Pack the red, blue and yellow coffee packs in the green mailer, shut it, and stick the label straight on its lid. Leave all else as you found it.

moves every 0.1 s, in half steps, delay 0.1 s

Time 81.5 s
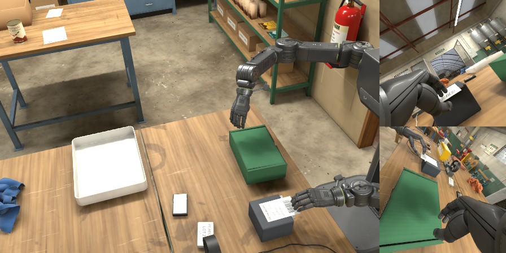C540 R533741542501600503463503407021t512522605i518556605m503555606r490555602l477558592e587705620 L567754450427568507568571518018t513477604i517446605m504446605r490446603l477444591e687731430

Lt500501500i500501500m500501500
Lt500496500i500502500m500501500
L501498502t500497500i500502500
Lt500500501i500499500m500499500
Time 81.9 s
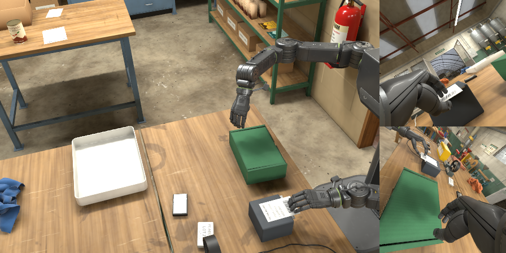C540 R533741542501600503463503407021t512522605i518556605m503555606r490555602l477558592e587705620 L565754449427568507568571518014t513475604i517448605m504447605r490446603l477444591e685732430

hold
Lt500497500i500504500m500504500r500506500l500505500
Lt500494500i500504500
Li500504500m500505500r500506500l500505500
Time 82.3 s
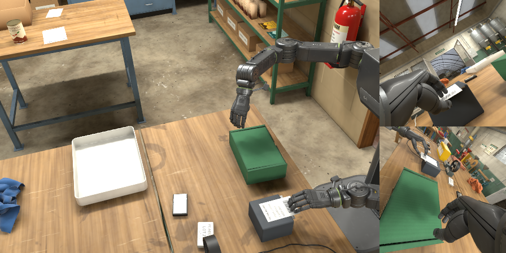C540 R533741542501600503463503407021t512522605i518556605m503555606r490555602l477558592e587705620 L565754449427568507568571518011t513473605i517449605m504449605r490449603l477447591e685732430

Lt500495500i500504500m500505500r500506499l500505500
Lt500500499i500504500m499500500r500501499l500505500
Lt500500499i500505500m500500499l500505500
Li500505500l500504500
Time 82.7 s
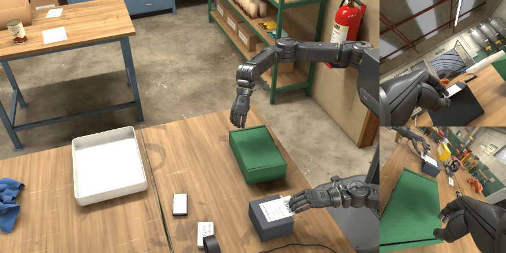C540 R533741542501600503463503407021t512522605i518556605m503555606r490555602l477558592e587705620 L565754450427568507568571518005t513471605i517454605m503451606r489451603l477453592e685732430

Lt500496499i500500499m500502499l500503500
Lt501491498i500501499m500503500
Lt501489497i500502498m500503499
L503492501t501492498m500503499
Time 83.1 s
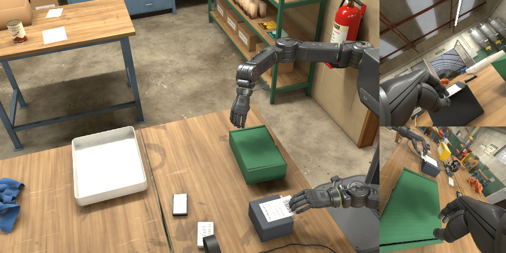C540 R533741542501600503463503407021t512522605i518556605m503555606r490555602l477558592e587705620 L565754450427568507568571518003t513469604i518455605m503451605r489451602l477456592e685732430

L504480503m500504499
L508464502t500494498i499504498r500502499
L512450505r500501500
L520436507i500504499
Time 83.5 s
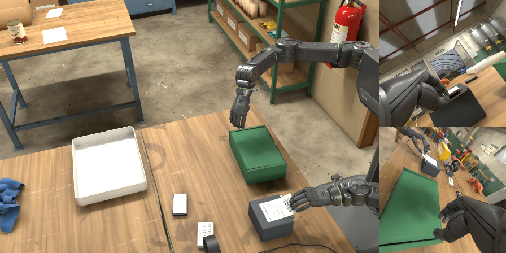C540 R532742542501600503463503407021t512522605i518556605m503555606r490555602l477558592e587705620 L565751450427568507568571519000t513465603i517455604m503453605r489452602l477456592e685730430

L524426507
L528418510t500499500i500502500
L533410511r500501500
L531414531501500502500
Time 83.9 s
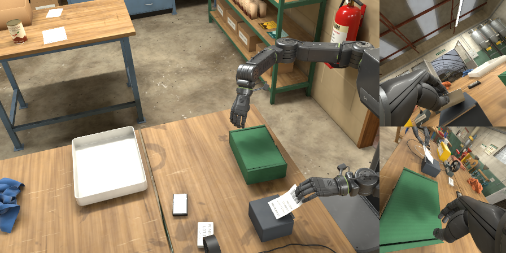C540 R533741542501600503463503407021t512522605i518556605m503555606r490555602l477558592e587705620 L569739451427568507568571519000t513465603i518456605m503453605r489452602l477456592e688723428

L517428561502498504500t501497499i500503499
L495452596506498506500e448512505
L472474620507498508500r500501500e415540514
L458490632507498510500
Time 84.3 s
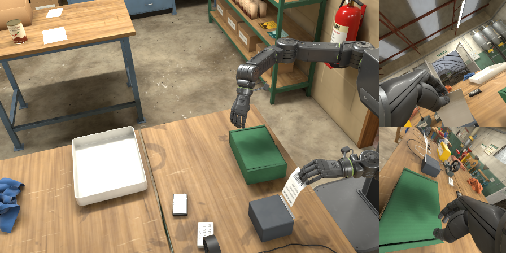C540 R533741542501600503463503407021t512522605i518556605m503555606r490555602l477558592e587705620 L571728461426567508567572521000t513465603i518456605m503454605r489453602l477456592e688719427

L452498638507498510500t500496499i500503499
L453500639508496511500r500501500
L453502639508496511500e373570568
L453502639508496511500t501495498i499504498m500502499
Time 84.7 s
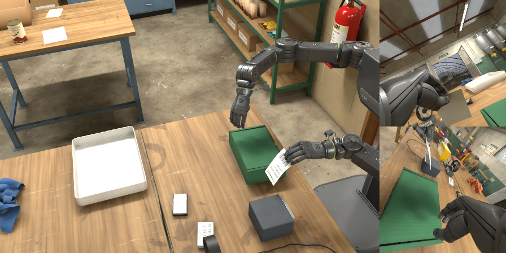C540 R533741542501600503463503407021t512522605i518556605m503555606r490555602l477558592e587705620 L563727483422562509562574525000t513465604i518456605m503454605r489454602l477456592e669730433

L452502638507496510500r500501500
L452500638507498510500
L452502638507498510500i500504499e397544608
L455502627506498511500r500501500e411532605
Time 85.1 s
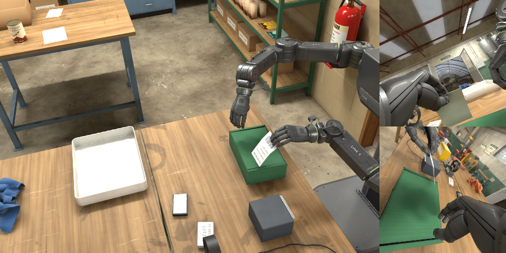C540 R533741542501600503463503407021t512522605i518556605m503555606r490555602l477558592e587705620 L554728505419558510558576529000t513465603i517456605m503454605r489455602l477456592e650740447

L463500609505496509500e430522593
L476500577504498507500i500505498e453514569
Lr500501500
L497498515
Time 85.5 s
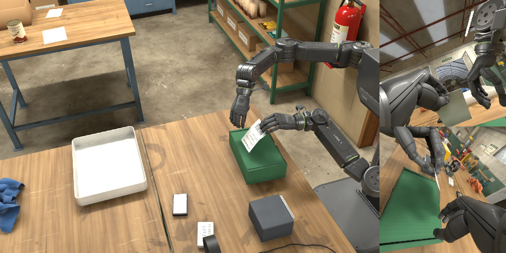C540 R533741543501600503463503407021t512522605i518556605m503555606r490555602l477558592e587705620 L548728522416554510554578532000t513465603i518456605m503454605r489456602l477456592e637745463

hold
Lr500501499
hold
hold
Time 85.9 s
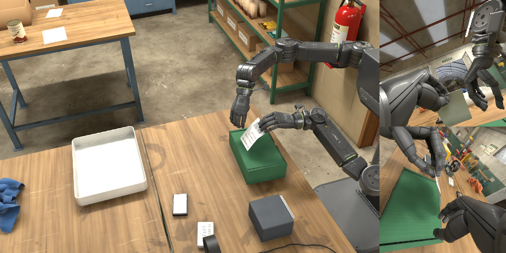C540 R533741542501600503463503407021t512522605i518556605m503555606r490555602l477558592e587705620 L548728523416553511553578533000t513466603i518457605m503454605r489457602l477456592e636745464

hold
L504500498
hold
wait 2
Rt500498500i500502500m500503500r499503500l500502500 L505520497499506498500
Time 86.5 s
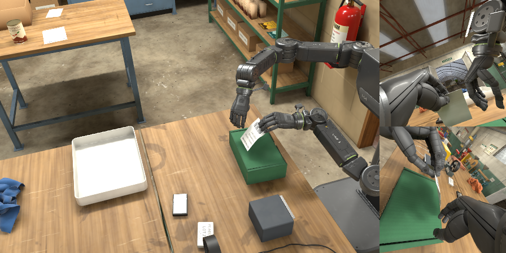C540 R533741542501600503463503407021t512522605i518556605m503555606r490555602l477558592e587705620 L548728523416553511553578533000t513466603i518457605m503454605r489457601l477456592e636745464

Rt500493500i500508500m500508500r499509500l500508500 L508540498497512499500
Rt500488500i500512500m500512500r500511501l500510500 L513554500497514499500
R504498495r500510500 L519556501497512499500
R506500481l500505500 L522554504497508499500
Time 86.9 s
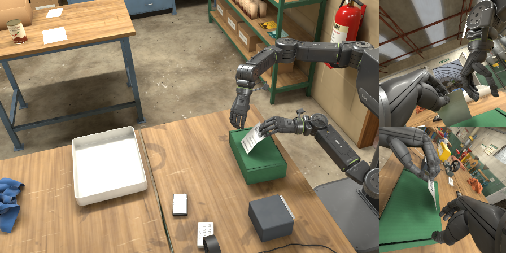C540 R533741542501600503463503407038t512514605i518565606m503565606r489565602l477566592e587705620 L549734523417554515556578529000t513466603i518457605m503454605r489457601l477456592e639747462

R509502461l500503500 L525550505e525520491
R511506444500502500500 L525548505e522520495
R512506434 L524548503e521520498
R514506429 L522548504e522522499
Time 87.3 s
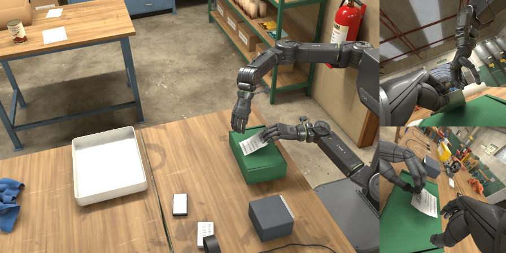C540 R534742536501600503462503407045t512510605i518568605m503568606r489569602l477570592e586705616 L553743524417554516556578526000t513466603i518457605m503454605r489457601l477456592e643751461

R516506428498502501500 L521544505
R514506433 L515530503
R512506443 L508516502
R509502461500502500500
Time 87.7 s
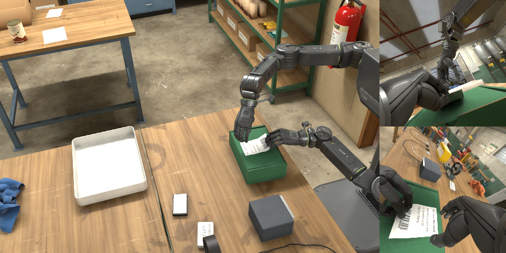C540 R535743525501600502461503408045t512510605i518568605m503568606r489569602l477570592e585705608 L556750524417554516556578526000t513466603i518457605m503454605r489456602l477456592e647754461

hold
hold
hold
hold
R510516501
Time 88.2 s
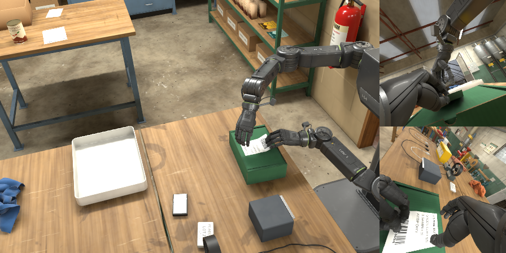C540 R536744521501600503461503408045t512510605i518568605m503568606r489569602l477570592e585705603 L556750524418554516557578526000t513466603i518457605m503454605r489456602l477456592e647755461

R516530500
R517540502
R514540501
R510536501
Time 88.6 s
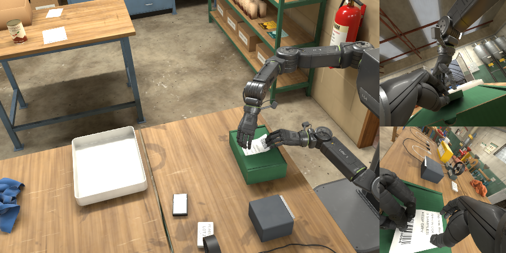C540 R538748521501600503461503408045t512510605i518568605m503568606r489569602l477570592e585707604 L556750524418554516557578526000t513466603i518457605m503454605r489456602l477456592e647755461

R507530501
R504520500 Lt500497499i499502499m501500500r501502499
R503508501
hold
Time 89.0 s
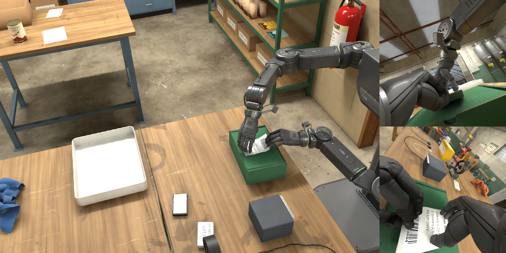C540 R539753521501600502461502408045t512510605i518568605m503568605r489569602l477570592e585710605 L556750524418554516557578526000t513466604i518457604m503454605r489456602l477456592e647755461

Rm500501500 Lm500501500r500501499
Rt501501500
hold
Lt500498500i500501500r500501500
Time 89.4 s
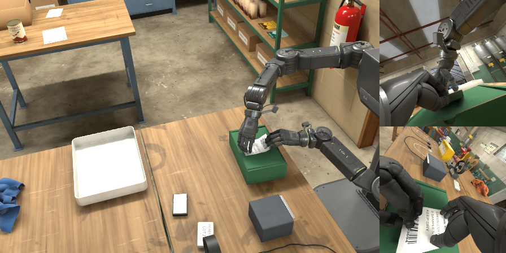C540 R539753521501600502461502408045t512510605i518568605m503568605r489569602l477570592e585710605 L556750525418554516557578526000t513466604i517457604m504454605r489455601l477456592e647755461

R501506502 Lt501500500i500501500m500499500r501500500
Rm500501501 Lt500501500i500499500r500499500l500499500
Rt501501499 Lt500502500i500498500m500498500r500498500l500498500
Lt500502500i500497500m500497500r500497500l500497500
